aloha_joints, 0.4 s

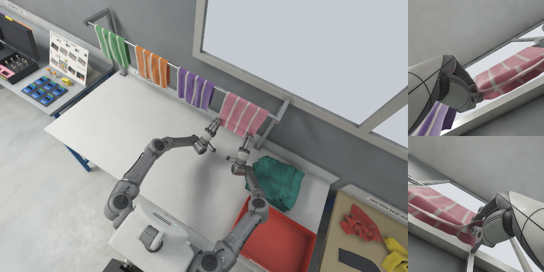R joints 74 32 -99 52 -72 -96 155, 818 -105 376, 88 13 46, -47 1 88, 0, tips 20 55 129, 26 63 137, 6 56 133, -11 54 131. L joints 72 29 -97 47 -74 -95 158, 824 90 365, 87 -15 47, 47 -1 -88, 0, tips 18 -49 132, 17 -63 135, 5 -56 133, -11 -57 131. Torso joints 730. Base. Camera 22 -130 1461, 50 19 -84, 50 -86 11
[1.261, 0.503, -1.691, 0.817, -1.293, -1.663, 2.756, 0.00, 0.018, -0.049, 0.132, 0.017, -0.063, 0.135, 0.005, -0.056, 0.133, -0.011, -0.057, 0.131, 1.286, 0.564, -1.728, 0.912, -1.254, -1.677, 2.710, 0.00, 0.020, 0.055, 0.129, 0.026, 0.063, 0.137, 0.006, 0.056, 0.133, -0.011, 0.054, 0.131, 0.730, 0.000, 0.000, 0.000]

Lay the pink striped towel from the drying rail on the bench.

[1.257, 0.491, -1.692, 0.788, -1.290, -1.656, 2.772, 0.00, 0.023, -0.082, 0.112, 0.022, -0.040, 0.125, 0.006, -0.050, 0.129, -0.011, -0.056, 0.131, 1.283, 0.552, -1.728, 0.885, -1.250, -1.671, 2.725, 0.00, 0.023, 0.081, 0.113, 0.020, 0.035, 0.123, 0.006, 0.047, 0.129, -0.011, 0.053, 0.131, 0.730, -0.098, 0.002, -0.005]
